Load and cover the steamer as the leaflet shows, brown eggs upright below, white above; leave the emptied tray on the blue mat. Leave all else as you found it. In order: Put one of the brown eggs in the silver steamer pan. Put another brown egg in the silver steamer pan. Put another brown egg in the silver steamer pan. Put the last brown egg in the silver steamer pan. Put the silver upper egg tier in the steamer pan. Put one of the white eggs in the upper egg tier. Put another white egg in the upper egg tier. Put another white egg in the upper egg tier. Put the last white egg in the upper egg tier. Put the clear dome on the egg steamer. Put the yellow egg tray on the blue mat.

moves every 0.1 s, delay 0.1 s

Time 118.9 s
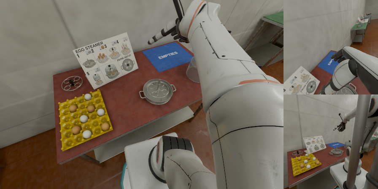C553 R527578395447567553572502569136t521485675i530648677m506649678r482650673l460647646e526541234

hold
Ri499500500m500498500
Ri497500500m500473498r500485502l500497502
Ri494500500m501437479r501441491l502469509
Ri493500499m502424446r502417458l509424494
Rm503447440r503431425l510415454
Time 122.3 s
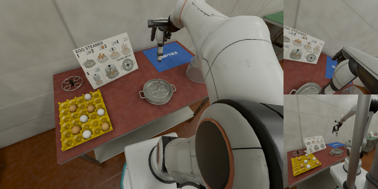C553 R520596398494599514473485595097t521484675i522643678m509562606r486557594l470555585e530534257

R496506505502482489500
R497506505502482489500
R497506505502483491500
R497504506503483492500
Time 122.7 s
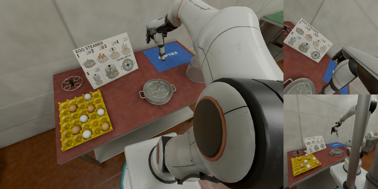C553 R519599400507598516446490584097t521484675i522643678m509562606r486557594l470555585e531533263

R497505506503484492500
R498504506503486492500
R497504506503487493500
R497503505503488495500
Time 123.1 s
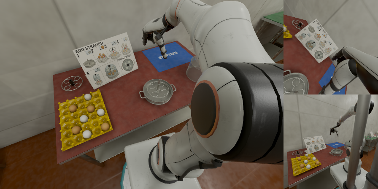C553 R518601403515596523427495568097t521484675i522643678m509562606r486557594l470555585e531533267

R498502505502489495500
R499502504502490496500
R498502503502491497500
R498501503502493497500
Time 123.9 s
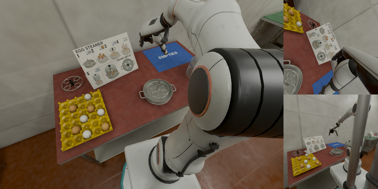C553 R517602407519593533413500549097t521484675i522643678m509562606r486557594l470555585e531533272

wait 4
R501499499
hold
R500499499
hold
R500499499500499500500
B500499505
B500496519
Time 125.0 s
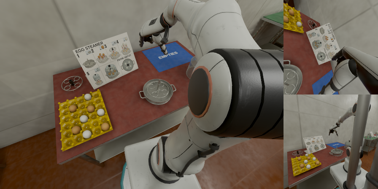C553 R517602407518593533413500548097t521484675i522643678m509562606r486557594l470555585e531533272

B499493536
B499490548
B499490549
B499492540
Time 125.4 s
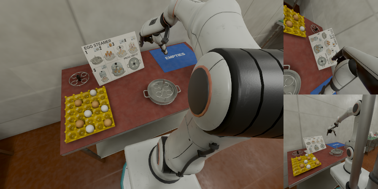C553 R517602407518593533413500548097t521484675i522643678m509562606r486557594l470555585e531533272

B499496524
hold
hold
hold
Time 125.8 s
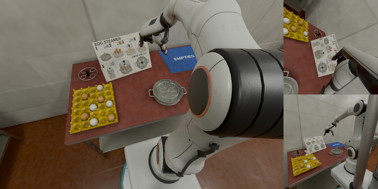C553 R517602407519593533413500548097t521484675i522643678m509562606r486557594l470555585e531533272

hold
R500503499e500504500
R500509499e500510500
R500516500e500516500
R501520500e500519500
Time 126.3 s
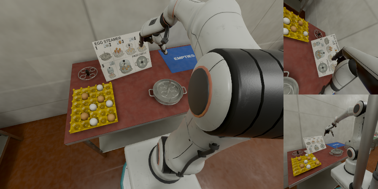C553 R517602407518593533413500548097t521484675i522643678m509562606r486557594l470555585e531534272

R501526499e500521500
R500525499e500521500
R500521500e500521500
R500519500e500521500
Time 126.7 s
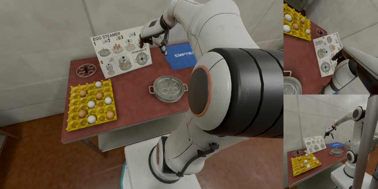C553 R517604407518593533413500548097t521484675i522643678m509562606r486557594l470555585e531534272

R501519499e500521500
R501520499e500521499
R500519499e500521500
R500521500e500521500
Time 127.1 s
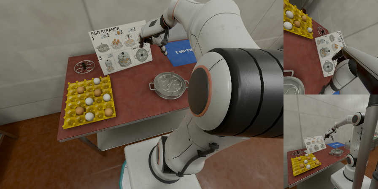C553 R517604407518593533413500548097t521484675i522643678m509562606r486557594l470555585e531534272

R500520500e500521500
R500521499e500521500
R500519499e500520499
R501519499e500520500
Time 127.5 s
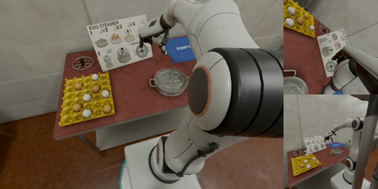C553 R517604407518593533413500548097t521484675i522643678m509562606r486557594l470555585e531534272

R501517500e500520500
R500513500e500520500
R500506499e500512499
hold
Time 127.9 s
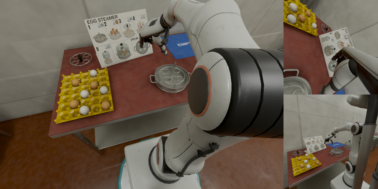C553 R517602407518593533413500548097t521484675i522643678m509562606r486557594l470555585e531533272

hold
hold
hold
hold
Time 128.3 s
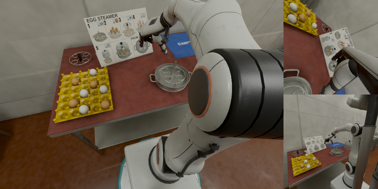C553 R517602407518593533413500548097t521484675i522643678m509562606r486557594l470555585e531533272

R497492497501497500500t500505501i500496500
R490485494503493500500t500511501i500491500
R476492486504490499500t500514501i500492499
R461506479503490500500t500513500i500494498
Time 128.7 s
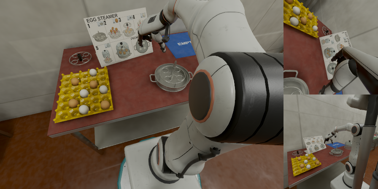C553 R511599404516591538408499540081t522495677i522633679m509562606r486557594l470555585e531533269

R454512476503489500500t500512500i500493499
R454512475504489500500t500513500i500488500
R454512475504489500500t500513500i500487500
R452512474504488501500t500512500i500487500
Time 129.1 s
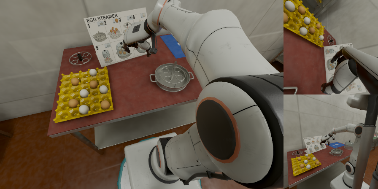C553 R491604394510589545403499525058t522512677i522620678m509562606r486557594l470555585e533533261

R453513474503488501500t500510500i500487500
R453513475503488501500t500510500i500488500
R453512475503488501500t500509500i500495500
R454512475503489501500t500501500i499500500
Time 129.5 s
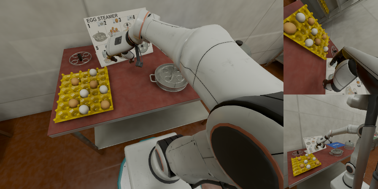C553 R470609384503586551400498508038t522524677i522606678m509562605r486557594l470555585e536534258

R453512475504488502500t500506499i500491499m500500498r500501498l500500498
R453513475504488501500t500501500i500498500m500501500r499500500l500500499
R453513475503488501500t500505500i500496500
R453513475503488501500t501518497i502485497m500500497r500500498l501500498
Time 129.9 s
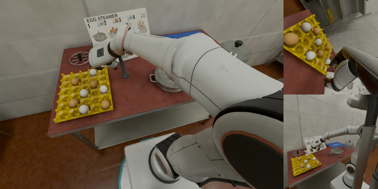C553 R449615373494583555400499491034t522528676i522604678m509562605r486557593l470555584e538534260

R455512476504488502500t500501500i500501500m500500501r500500501l501500501
R460512478503489502500r500500501
R473515485502491501500i498510502l500500502
R486516493502494501500
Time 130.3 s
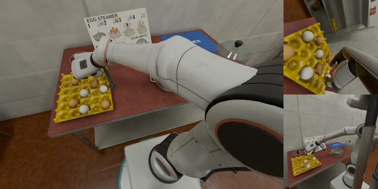C553 R432620365486580558403500476032t522530676i522604678m509562606r486557594l470555585e536533266

R496510498
hold
R501499500499499501500
hold
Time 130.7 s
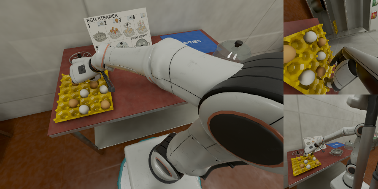C553 R430623364483580558404499474033t522529676i521605678m509562606r486557594l470555585e535533267

hold
R502508501
R502516501500500499500
R502519501
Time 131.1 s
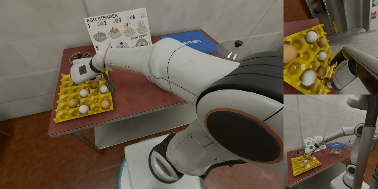C553 R431627365484580558404499473033t522529676i521605678m509562606r486557594l470555585e534533268

R502517500t500503500i500496499
R502516500t500509500i500490499
R501513500t500502500i500497500
R501507500t500505499i500495499m500500497r500501497l500500498
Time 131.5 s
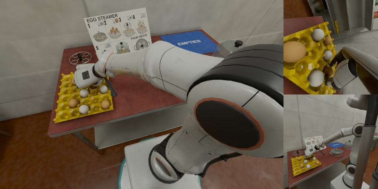C553 R431634365484580558404500473026t521533677i522599678m509562606r486557594l470555585e532533271

Rt501508499i501494499m500499495r500500496l501500496
Rt501509499i501493499r500500496l501501496
Rt501509499i501494499m500500495r500500496l501501496
Rt501510499i501493499m500500495r500500496l501501496
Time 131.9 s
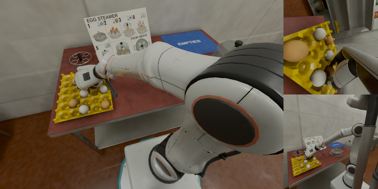C553 R431634365484580558404500473023t521535676i522596677m509561600r486557589l470556580e531533271

Rt501510498r500501496
Ri500492499m500500496r500501496l500501497
Rm500500496r500501496l500501497
Rm500500496r500501496l500501497
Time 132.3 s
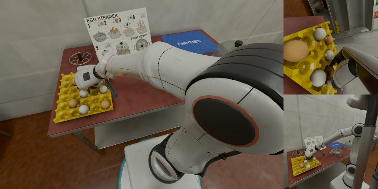C553 R431634365484580558404500473022t521535676i522596678m509562594r486558584l470558576e531533271

Ri501492498m500501496r500501497l500501497
R500498500
R500488500m500502498r499502498l500501498
R501476500500502500500
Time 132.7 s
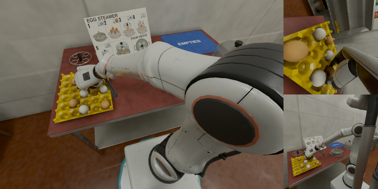C553 R431632365484580558404500473023t522535676i522596678m509563590r486559581l469559573e532533270

R505467501499507501500
R509465502498511501500
R523471506498515501500
R538485510498518501500
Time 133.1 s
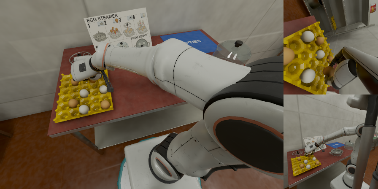C553 R436619366492581558401498488023t522536676i522596678m509564590r486560580l469559572e538533263

R546493513498519502500
R548495514498519501500
R549496514497519500500
R549496514497519500500
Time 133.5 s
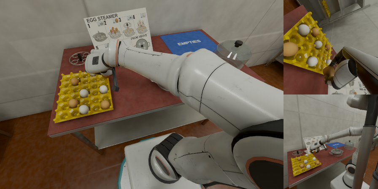C553 R456617372505583555401495516023t522536676i522596678m509564590r486560580l469559572e543535254

R550496514498520500500
R550495515498520500500
R550496515498520500500
R549496515498519500500
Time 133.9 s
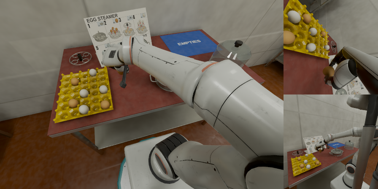C553 R478615377518586548410494544023t522536676i522596678m509564590r486560580l469559572e544537246

R549496515497519499500
R550496515497520499500
R550496515498520499500
R549495515498519499500
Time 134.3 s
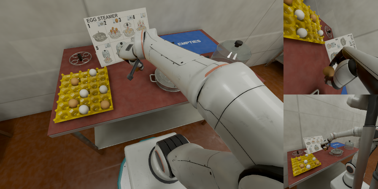C553 R499614383529588537427495568023t522536676i522596678m509564590r486560580l469559572e540537244

R549496515498519500500
R551496516498519500500
R551496515497519499500
R550496515497519499500t500509498m500500499r500501499
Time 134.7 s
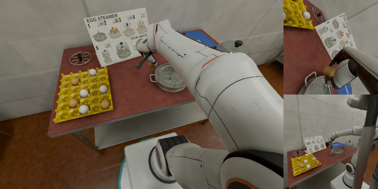C553 R521612389535590524448497586023t522536676i522596678m509564590r486560580l469559572e535536247

R545504514498518499500
R538514512498517499500
R525521508498513499500
R511522503499507499500
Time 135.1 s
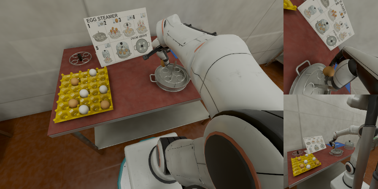C553 R537617393539592512471500596023t521536676i522596678m509564589r486561579l469559572e532534255

R503515500500503498500
R500506499
hold
R500500500
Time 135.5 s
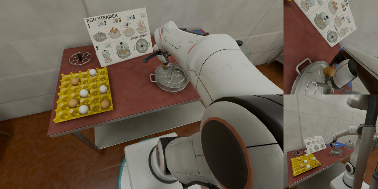C553 R537620393540591510473501596023t521536676i522596678m509564589r486561579l469559572e532534257

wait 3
R500500500
hold
hold
R500503499503500497500
R500507498506500494500
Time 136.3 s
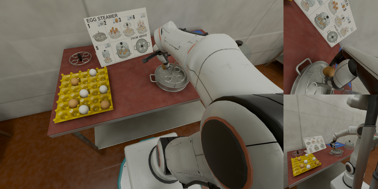C553 R538621394541591511473500596023t521536676i522596678m509564589r486561579l469559572e532534256

R500510497506500493500
R499510497506500494500
R499512498504499496500
R499512499t500506499i501493499
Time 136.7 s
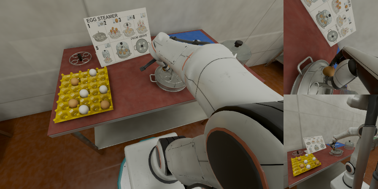C553 R538625393549585519473494596023t521536676i522596678m509564589r486561579l469559572e534534255

R500508500t500502500i500498500
Rt500499500i500501500
R500501499t501499500i500502500
Rt501498500i500502500
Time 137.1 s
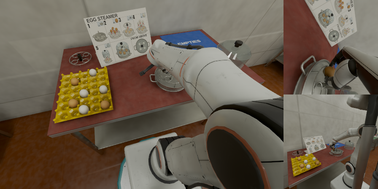C553 R538628393550585519472494596025t520534676i522598678m509564589r486561579l469559572e533534255

Rt501498500i500502500
Rt500496500i500504500m500500501r500500501l500500501
Rm500499507r500496504l500499502
Ri500503500m500497510r500497509l501497508
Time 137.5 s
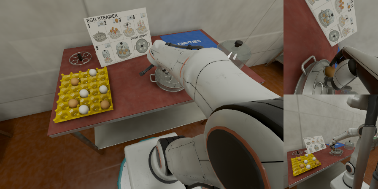C553 R538628393550585519472494596031t521531676i522602678m509563591r486559581l468559573e533534255

R500498500t501498500i500502500m500498511r500499506l501498505
R500488500m500500508r500500504l501498507
R501475500t500499500i500501500m500501506r500500503l501499506
R501462500500499500500
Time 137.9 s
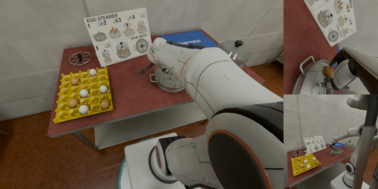C553 R538623393550585520472494596033t522529676i522604678m509562603r486558588l469556582e534535253

R501452500m500500502r500500503
R500447499499498500500r500500503
R500447500499498500500r500500503
R501446500499498500500
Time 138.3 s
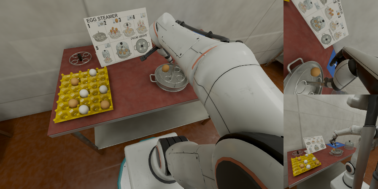C553 R538601393549585521469494595033t521529676i522604678m509562605r486557592l470556584e534536248

R502445500499498500500
R501445500
R500446500499498500500
R499445499499497500500
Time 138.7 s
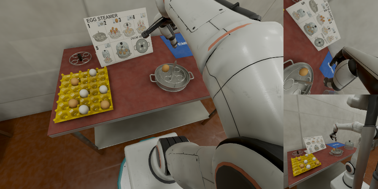C553 R538577393548585522466495594033t521529676i522604678m509562605r486558593l470556584e534536248

R496447496499496500500
R487453489498491500500
R478461482498487501500
R472472477498484501500
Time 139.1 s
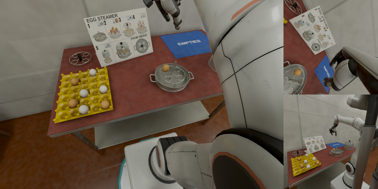C553 R532556388545586526454497589033t521529676i522604678m509562605r486558593l470556584e534536248

R469483474497482501500
R467490473496482501500
R466493473496482501500
R466495473496482501500
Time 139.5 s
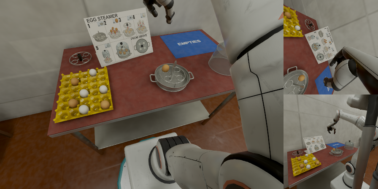C553 R517550377536587534431500573033t521529676i522604678m509562605r486558593l470556584e536537244

R466496473496482502500
R467496473495482502500
R467495474495482502500
R466495474496482502500
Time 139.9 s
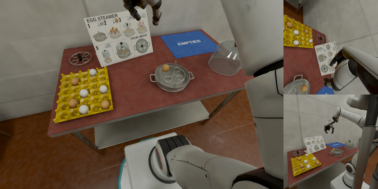C553 R502548366525589539414502551033t521529676i522604678m509562605r486558593l470556584e539538242

R466495474496481502500
R466496474495481501500
R469496477495483501500
R481498486497490501500
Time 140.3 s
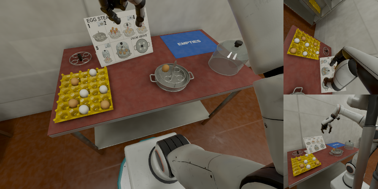C553 R486545354514591540403504525033t521529676i522604678m509562605r486558593l470556584e542538243

hold
hold
hold
hold
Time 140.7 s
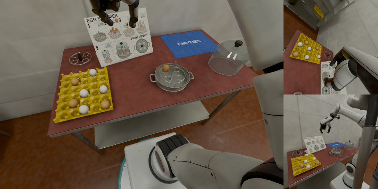C553 R485545353512591539403503522033t521529676i522604678m509562605r486558593l470556584e542538244

hold
R486498489498492501500
R472496477497484501500
R467494474497482501500
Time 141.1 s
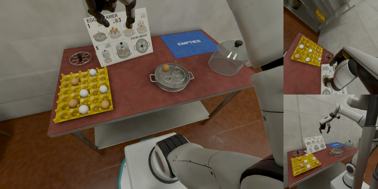C553 R478545348507592538401503511033t521529676i522604678m509562605r486558593l470556584e542537245

R465494474497481501500
R465497474496481501500
R467501475496482502500
R470512477496483502500
